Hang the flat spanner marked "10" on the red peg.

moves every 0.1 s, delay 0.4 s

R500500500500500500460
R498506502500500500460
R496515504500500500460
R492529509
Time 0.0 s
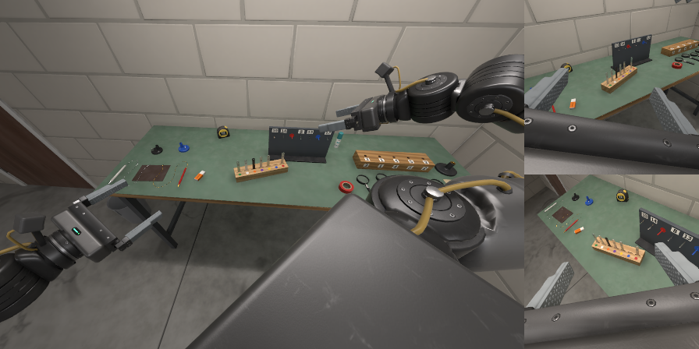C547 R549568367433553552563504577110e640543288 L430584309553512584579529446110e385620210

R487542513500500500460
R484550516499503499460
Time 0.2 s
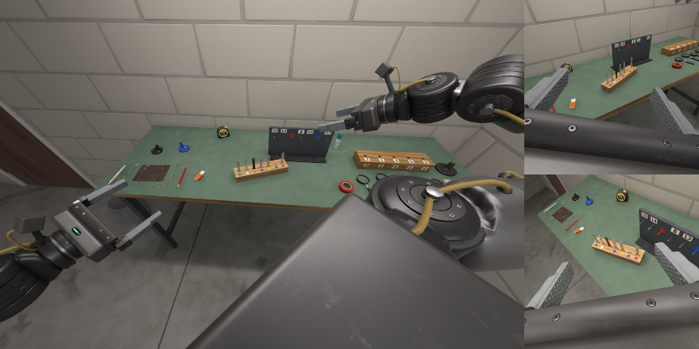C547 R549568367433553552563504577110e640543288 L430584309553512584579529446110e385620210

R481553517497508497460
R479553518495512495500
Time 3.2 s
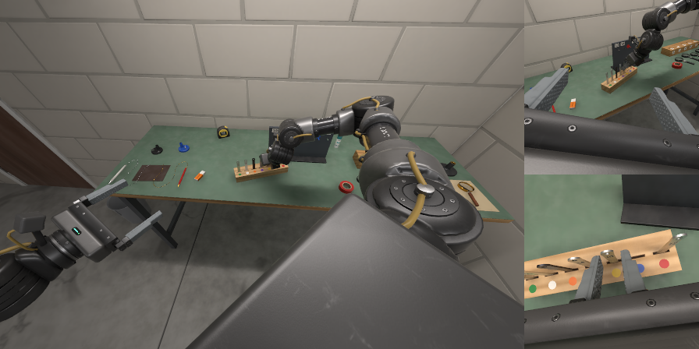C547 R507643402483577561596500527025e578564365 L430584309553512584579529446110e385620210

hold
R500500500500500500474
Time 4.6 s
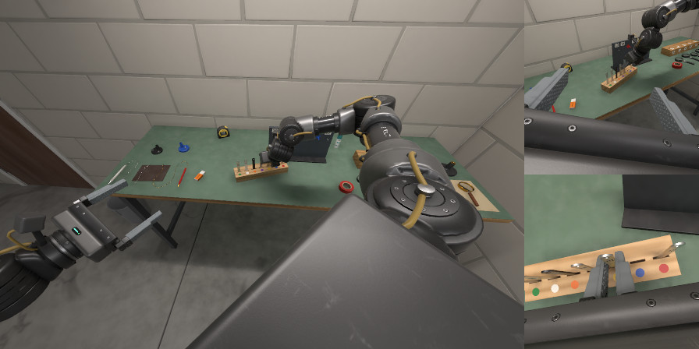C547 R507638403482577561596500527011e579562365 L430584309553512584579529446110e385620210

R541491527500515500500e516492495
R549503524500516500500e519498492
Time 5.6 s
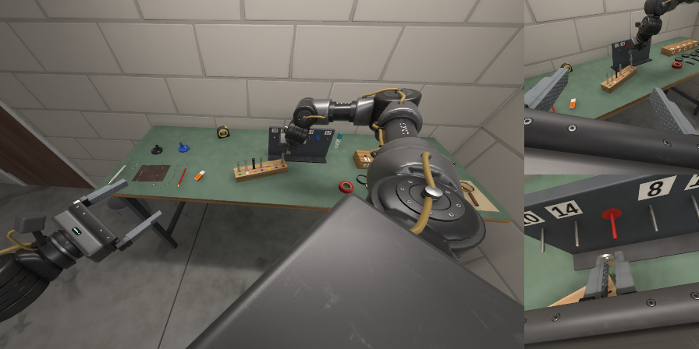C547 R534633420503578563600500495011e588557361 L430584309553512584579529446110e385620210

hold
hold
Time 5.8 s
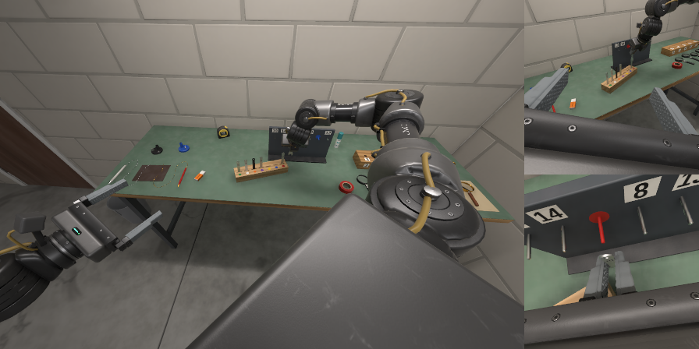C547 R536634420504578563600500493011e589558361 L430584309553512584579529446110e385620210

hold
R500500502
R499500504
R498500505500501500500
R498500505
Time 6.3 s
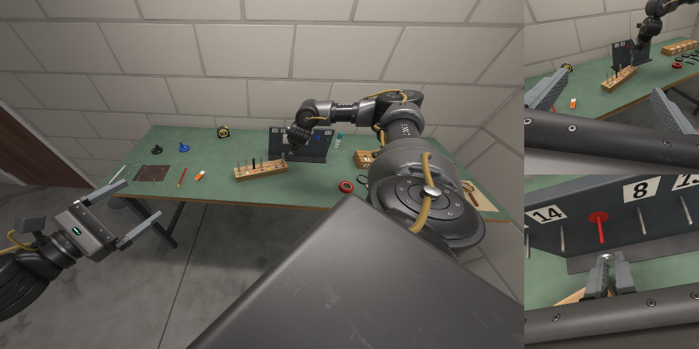C547 R536634420504578563600500493011e589558361 L430584309553512584579529446110e385620210

R499500506
R501500506
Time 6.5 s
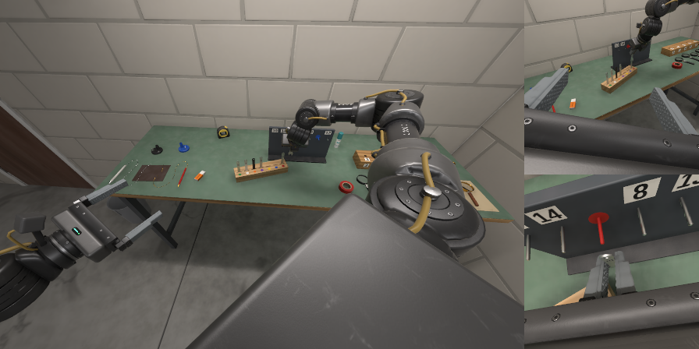C547 R536634421504578563600500493011e589558361 L430584309553512584579529446110e385620210

R501501506
R501501505
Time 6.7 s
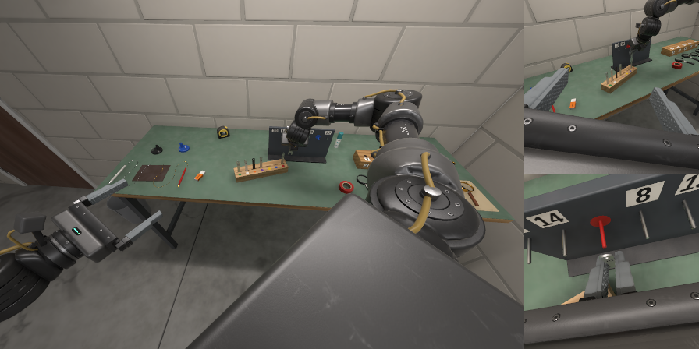C547 R535634422505578563600500493011e589558361 L430584309553512584579529446110e385620210

R500500506
R500500506
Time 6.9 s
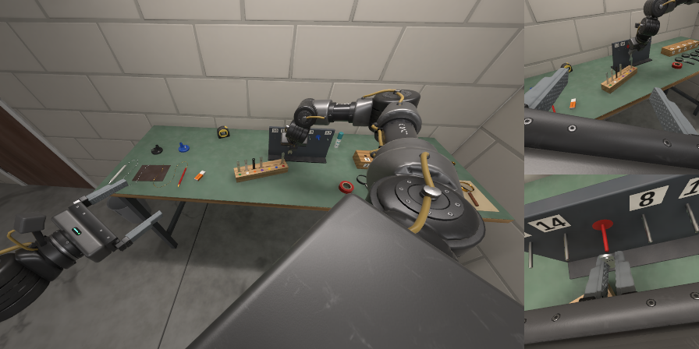C547 R535634423505578563600500492011e588558361 L430584309553512584579529446110e385620210

R500500506
R501500506
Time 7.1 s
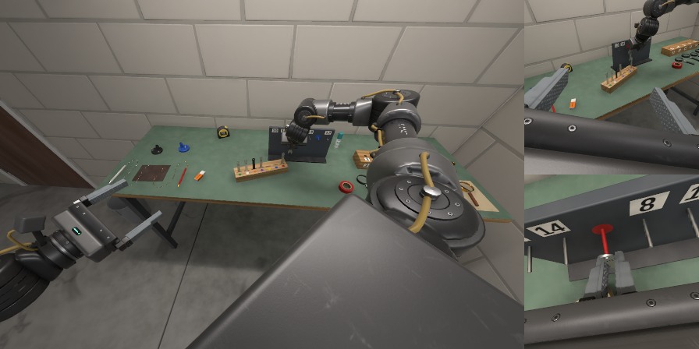C547 R535634424505578563600500492011e588558362 L430584309553512584579529446110e385620210

R501500505
hold
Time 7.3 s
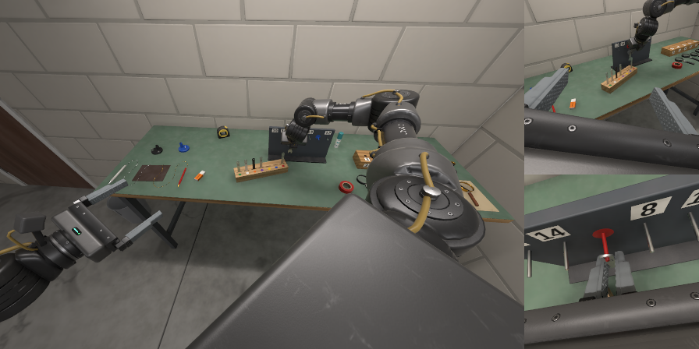C547 R536634425505578563600500492011e588558362 L430584309553512584579529446110e385620210

hold
hold
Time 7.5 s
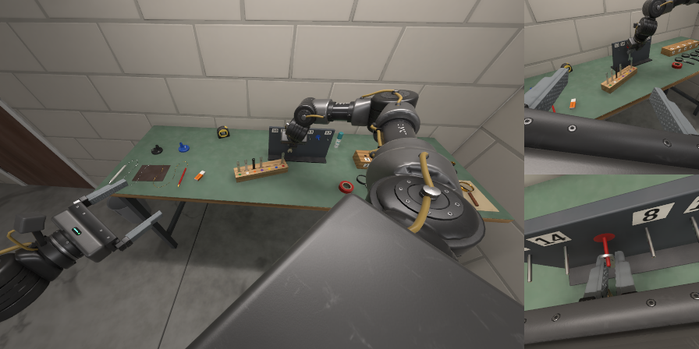C547 R536635427505578563600500492011e587558362 L430584309553512584579529446110e385620210

R500500500500500500519
hold
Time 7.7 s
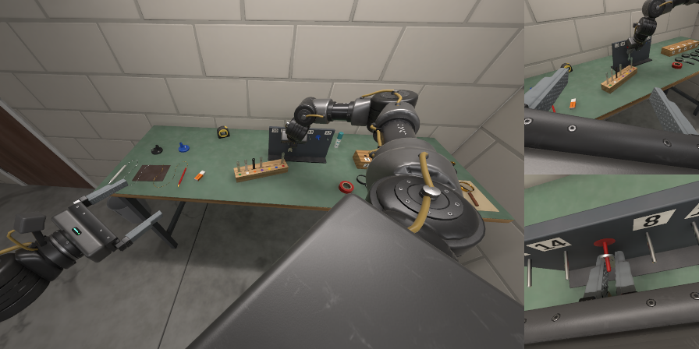C547 R536635428505578563600500492011e587559362 L430584309553512584579529446110e385620210

hold
hold
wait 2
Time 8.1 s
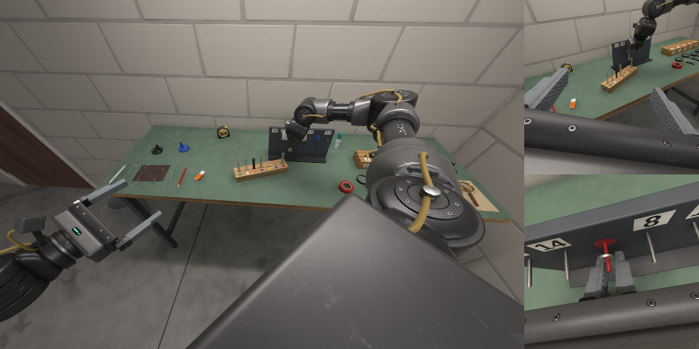C547 R536635428505578563600500493011e587559362 L430584309553512584579529446110e385620210

R500499497
R499497493
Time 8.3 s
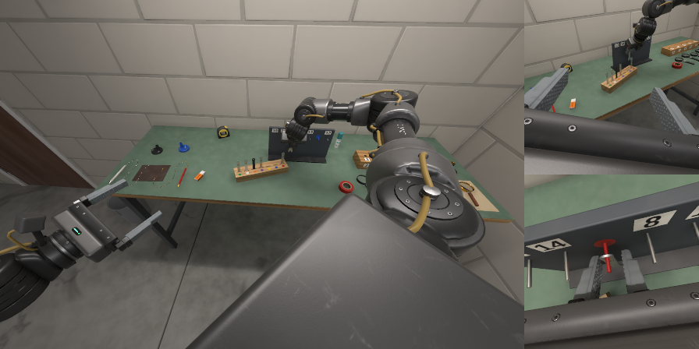C547 R536635428505578563600500493030e587559362 L430584309553512584579529446110e385620210

R499494486
R498487477
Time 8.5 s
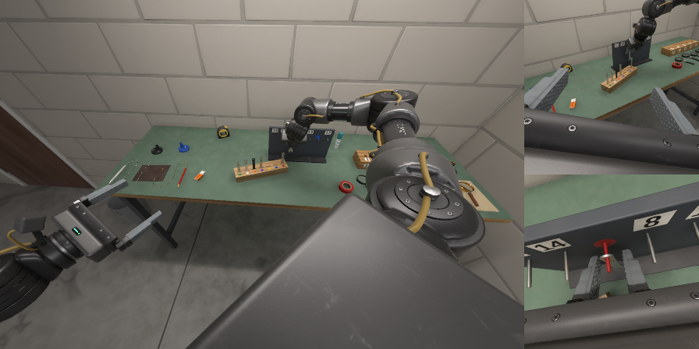C547 R536635428505578563600500493030e587559362 L430584309553512584579529446110e385620210

R498480469
R497472465
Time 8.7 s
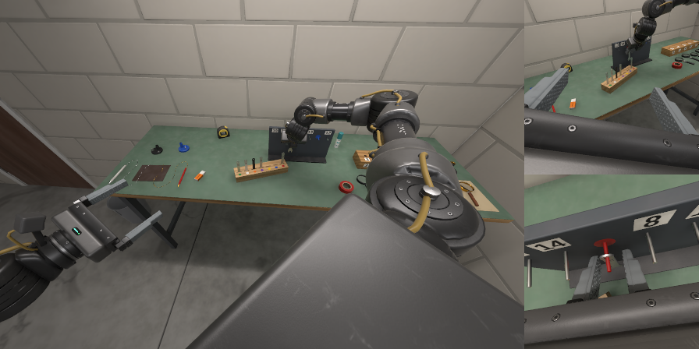C547 R536635427505578563600500493030e587559362 L430584309553512584579529446110e385620210

R497469465e500485501
R497471471e496480503
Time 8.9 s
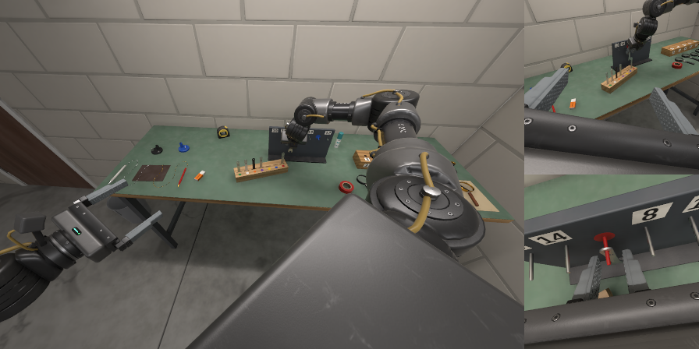C547 R535634425504578563600500493030e588558361 L430584309553512584579529446110e385620210

R498480480500500499500e494481503
R500490490e496488502
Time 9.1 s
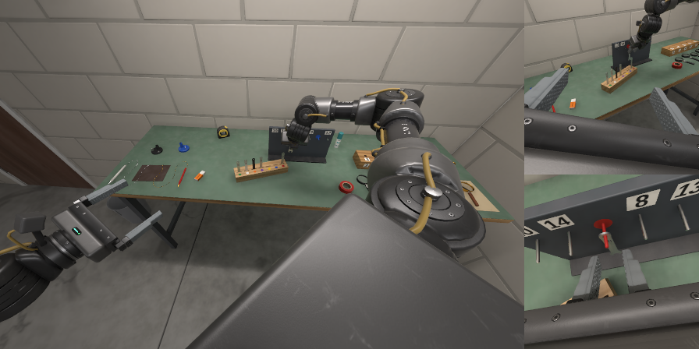C547 R535629417504577563600500493030e590556361 L430584309553512584579529446110e385620210

Re498495501
hold
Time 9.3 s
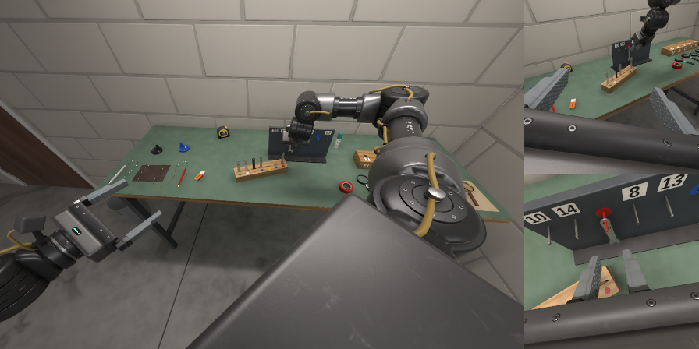C547 R534622410504577563600501493030e589552361 L430584309553512584579529446110e385621210

R500500500
hold
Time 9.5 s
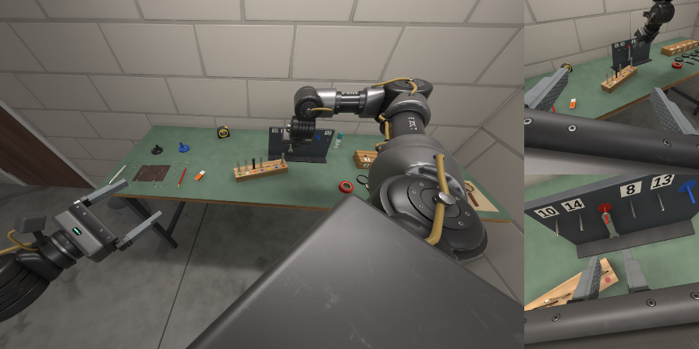C547 R534619407504577564600500493030e589549361 L430584309553512584579529446110e386621210

hold
hold
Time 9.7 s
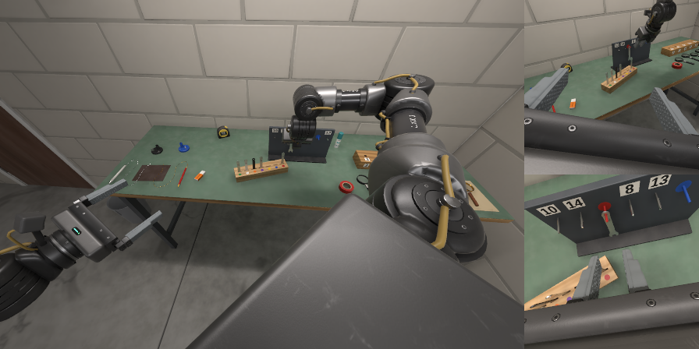C547 R534618407504577563600500493030e589549361 L430584309553512584579529446110e386620210

hold
hold
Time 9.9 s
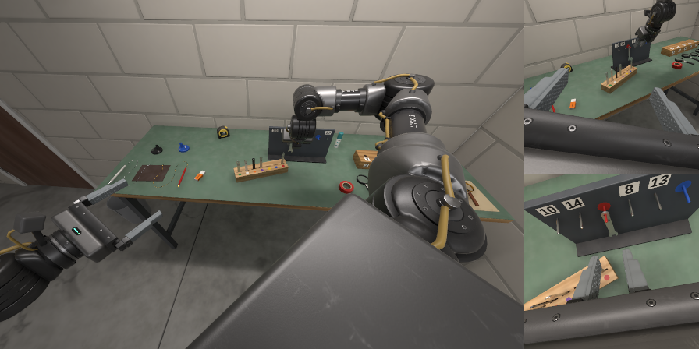C547 R534618406505577563600500493030e588549361 L430584309553512584579529446110e385620210

hold
hold
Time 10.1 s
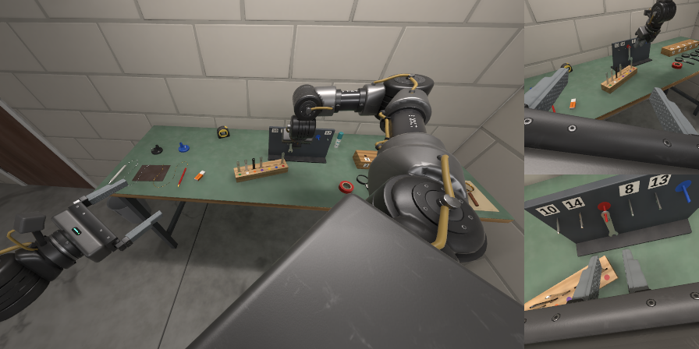C547 R534618406505577563600500493030e589549361 L430584309553512584579529446110e385620210

hold
hold
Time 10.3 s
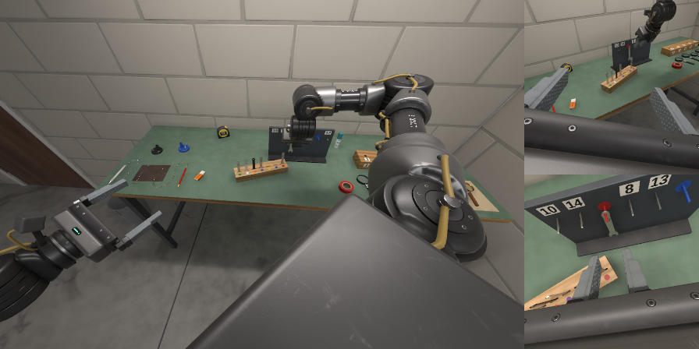C547 R534618406505577563600500493030e588549361 L430584309553512584579529446110e385620210

hold
hold
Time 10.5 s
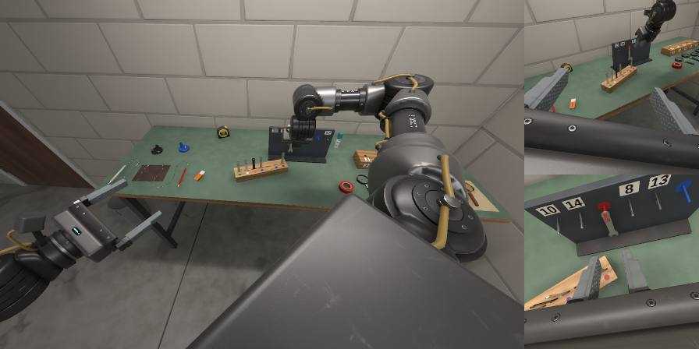C547 R534618406505577563600500493030e588549361 L430584309553512584579529446110e385620210

hold
hold
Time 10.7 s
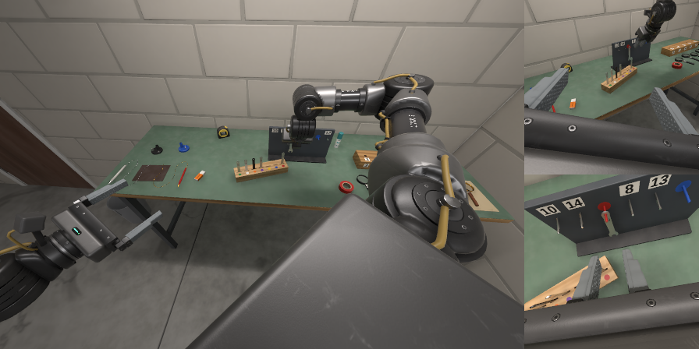C547 R534618406505577563600500493030e588549361 L430584309553512584579529446110e385620210

done
